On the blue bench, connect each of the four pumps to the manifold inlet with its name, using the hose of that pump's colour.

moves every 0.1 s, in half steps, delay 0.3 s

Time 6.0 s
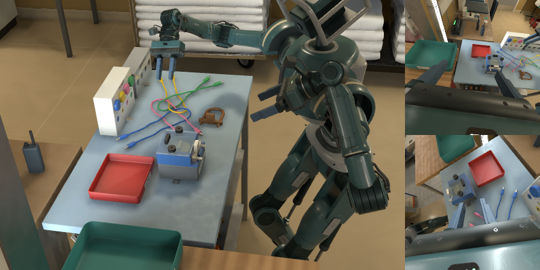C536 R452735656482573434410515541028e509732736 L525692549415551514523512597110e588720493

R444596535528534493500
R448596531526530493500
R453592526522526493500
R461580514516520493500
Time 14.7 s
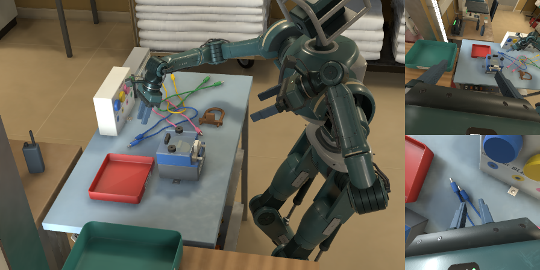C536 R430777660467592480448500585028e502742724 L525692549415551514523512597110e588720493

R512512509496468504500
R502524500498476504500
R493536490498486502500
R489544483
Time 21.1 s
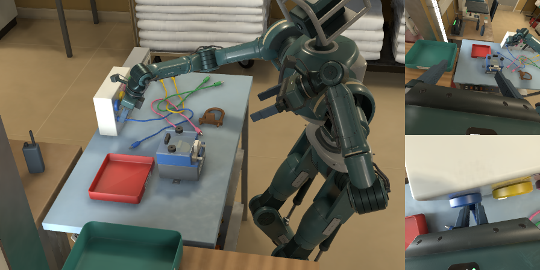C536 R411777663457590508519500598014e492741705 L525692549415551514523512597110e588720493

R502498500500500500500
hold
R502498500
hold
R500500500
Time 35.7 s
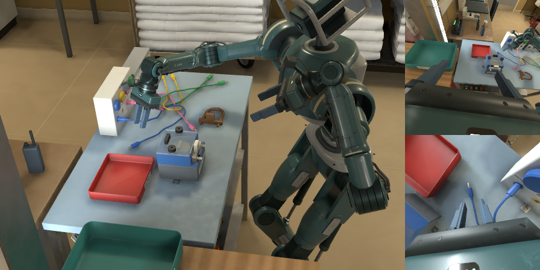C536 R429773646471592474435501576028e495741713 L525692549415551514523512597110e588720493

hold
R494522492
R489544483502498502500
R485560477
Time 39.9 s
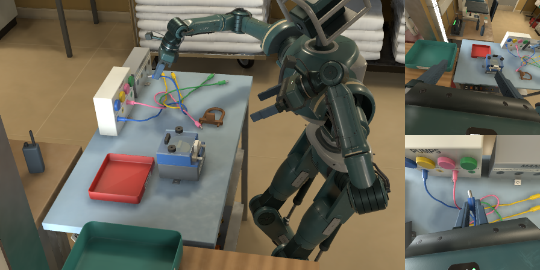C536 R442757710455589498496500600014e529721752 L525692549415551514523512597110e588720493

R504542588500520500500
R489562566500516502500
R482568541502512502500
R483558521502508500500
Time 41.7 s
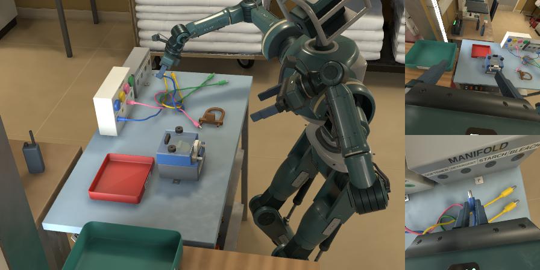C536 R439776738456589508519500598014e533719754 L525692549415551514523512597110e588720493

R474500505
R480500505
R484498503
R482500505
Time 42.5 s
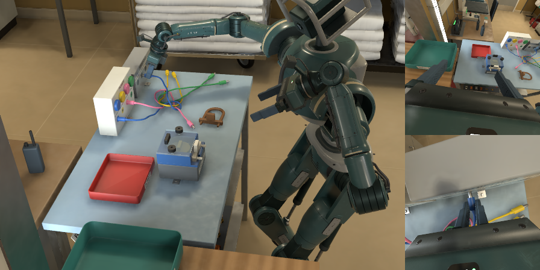C536 R428776740463593507519500598014e522729747 L525692549415551514523512597110e588720493

R460500508
R461500510
hold
R476500507
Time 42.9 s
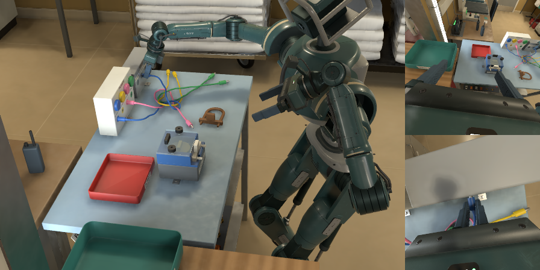C536 R426776741466594507519499598014e519730744 L526691549415550514523512597110e588720493

R488498503
R496498502
R502498500
R502496498
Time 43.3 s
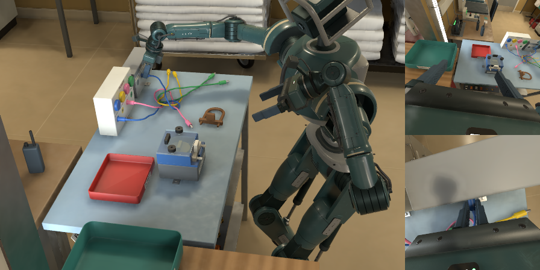C536 R426777741466594507519499598014e520730745 L526691549415550514523512597110e588720493

R502496498
hold
hold
R502498500500500500500
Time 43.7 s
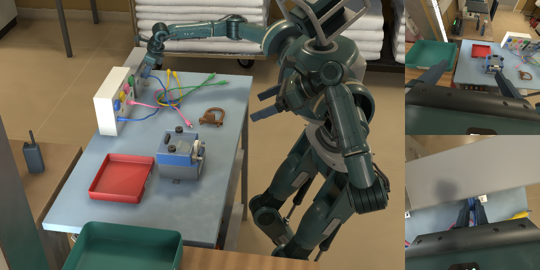C536 R426777741463592508519500598014e521729747 L525692549415551514523512597110e588720493

hold
hold
hold
R500500500
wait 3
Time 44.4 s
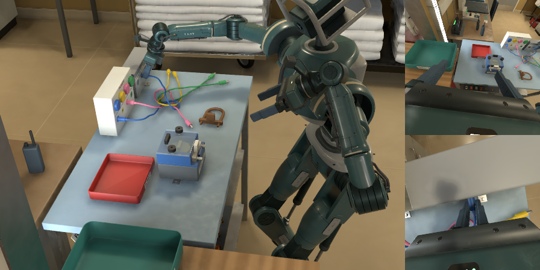C536 R426777741463592508519500598014e521729746 L525692549415551514523512597110e588720493

R502500500500500500520
hold
hold
hold
R502496500
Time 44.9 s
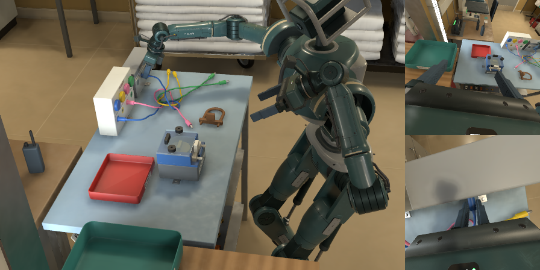C536 R426777741463592508519500598026e521729747 L525692549415551514523512597110e588720493

R516482497
R532466494500494500500
R548460492500474500500
R559462491500452500500
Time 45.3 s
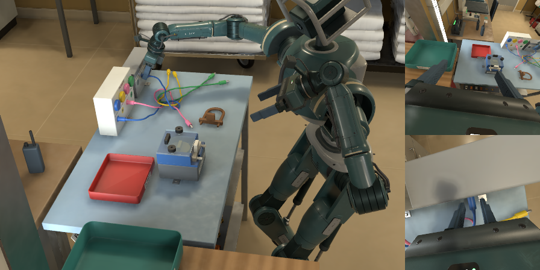C536 R427775740463592508519500598034e522728747 L525692549415551514523512597110e588720493

R565470489498434498500
R565480489498422498500
R561488491500418498500
R558494493500416500500
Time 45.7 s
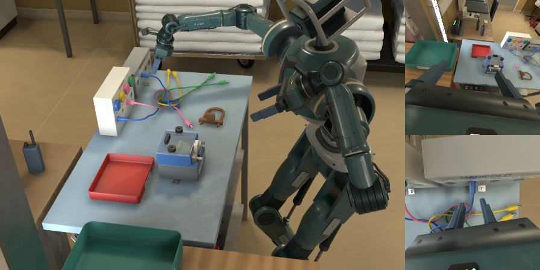C536 R439768738462593496489499599034e534718754 L525692549415551514523512597110e588720493

R556498495498416500500
R554500497500418498500
R554502499500418498500
R552502499500416500500
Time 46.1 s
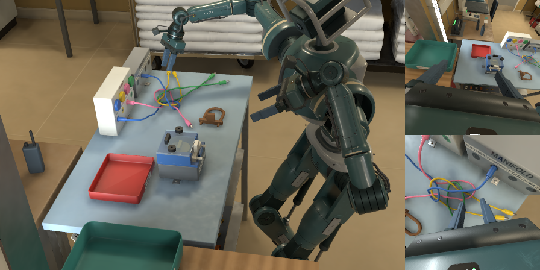C536 R452766737471593476434499575034e542708757 L525692549415551514523512597110e588720493

R552502499500416500500
R554504501502416500500
R554504503502418500500
R554504503502418498500
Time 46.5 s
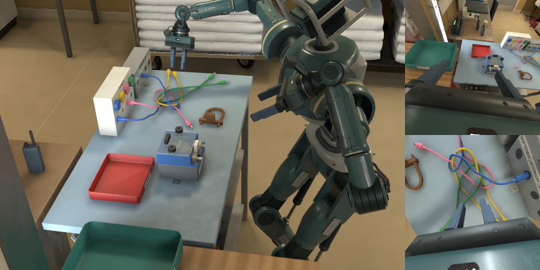C536 R463766736491593464403500524034e543707757 L525692549415551514523512597110e588720493

R552504503500418498500
R552504505500416500500
R554504507500416502500
R556504509500418500500
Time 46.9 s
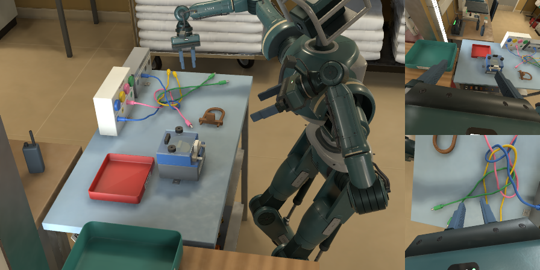C536 R474767737513593466406500465034e542708757 L525692549415551514523512597110e588720493

R556506509502418500500
R556510509502418500500e520486503
R558514509500420500500
R556518509498424500500
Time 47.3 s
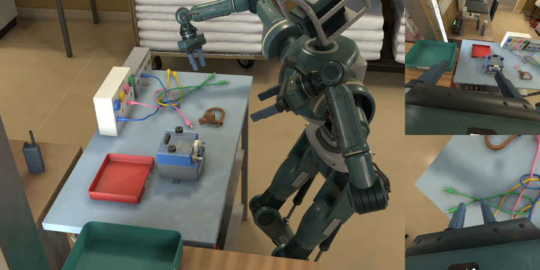C536 R486768738529594480443500418034e544705757 L525692549415551514523512597110e588720493

R550524508500436500500
R538528506500450500500
R524526505500468500500
R512518503500484500500
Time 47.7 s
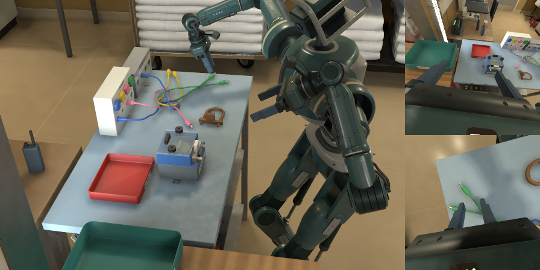C536 R497772740534594498494500400034e549700757 L525692549415551514523512597110e588720493

R504510500
R502506500
R502504500
hold
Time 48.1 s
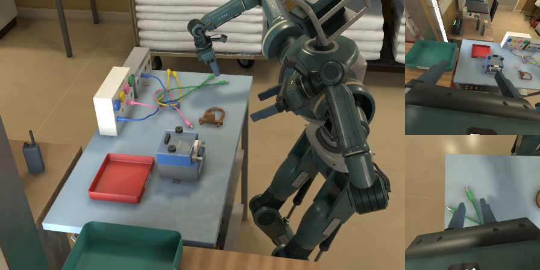C536 R501776741534594504510500400034e550699757 L525692549415551514523512597110e588720493

hold
R500504502
R508526508500498500500
R515548513498496500500
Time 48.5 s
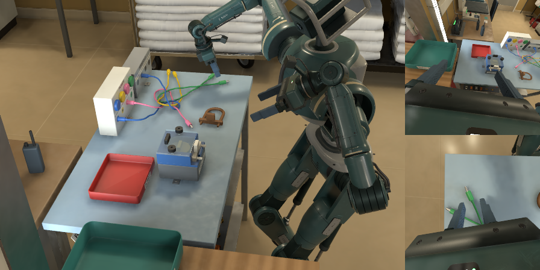C536 R501777741534594504509500400034e550699757 L525692549415551514523512597110e588720493

R517554511
R516548509
R510532504
R506518502
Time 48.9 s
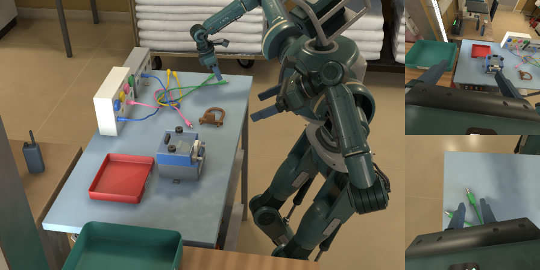C536 R504785743534594503511500401034e549699757 L525692549415551514523512597110e588720493

R504510500
hold
R500502500
hold
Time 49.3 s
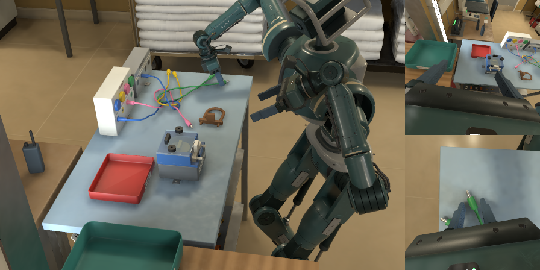C536 R505790743534594504511500401034e549699757 L525692549415551514523512597110e588720493

hold
hold
R500500500500500500466
hold
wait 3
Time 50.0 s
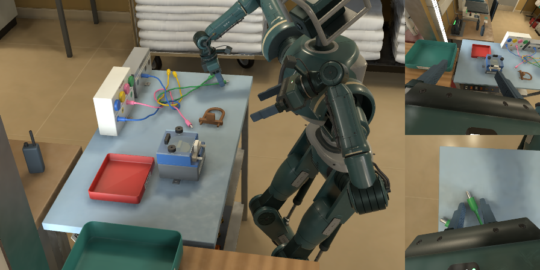C536 R505790743534594504511500401029e549700757 L525692549415551514523512597110e588720493

hold
R498488500
R496468500
R492444496500514500500
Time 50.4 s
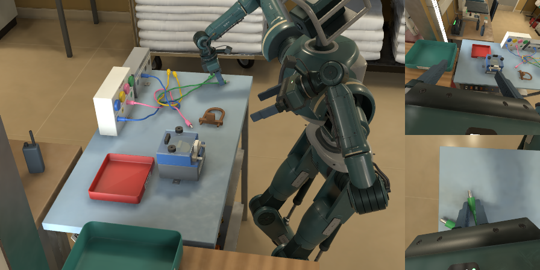C536 R505790743534594504511500401014e549700757 L525692549415551514523512597110e588720493

R485426487500538498500
R473424479500562496500
R458434468500576496500
R448452459500582498500
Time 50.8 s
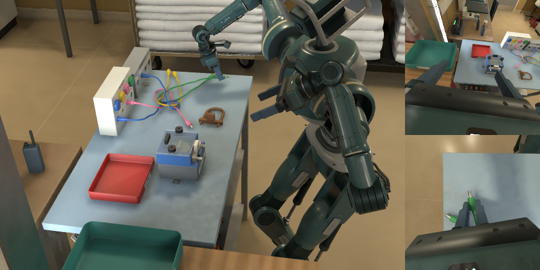C536 R503779742535594499499500400014e551697757 L525692549415551514523512597110e588720493

R442468453500584498500
R440482453498584498500
R440494455498584498500
R442500457498584500500
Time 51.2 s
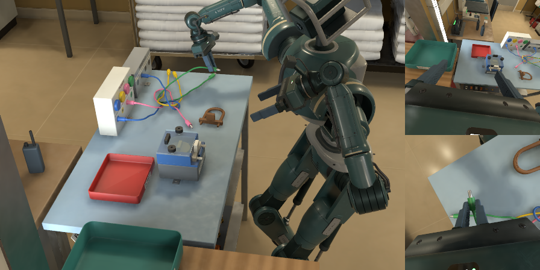C536 R493768734530593480444500417014e549700757 L525692549415551514523512597110e588720493

R442500457498584500500
R444498459498584500500
R444500459498584500500
R444500463498584500500
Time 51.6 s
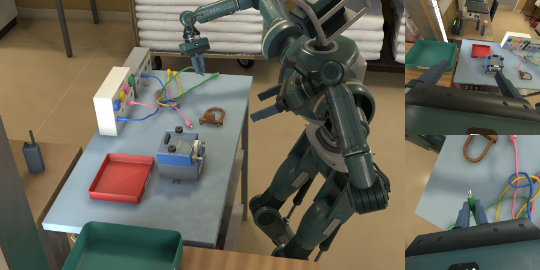C536 R481767725513592464406500465014e546703757 L525692549415551514523512597110e588720493

R444500463498584500500
R442500465498584500500e492510500
R442500465498584502500e486520499
R442498467498586502500
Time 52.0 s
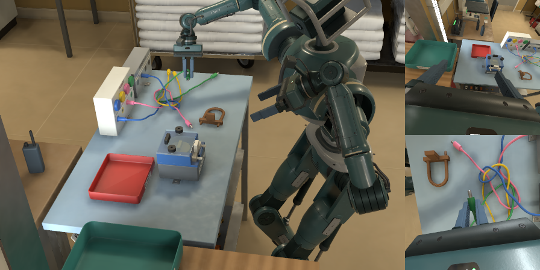C536 R469767717490592462403500525014e545703757 L525692549415551514523512597110e588720493

R442498467498586502500
R440502467498584502500
R436504467500584502500
R431508469500584502500
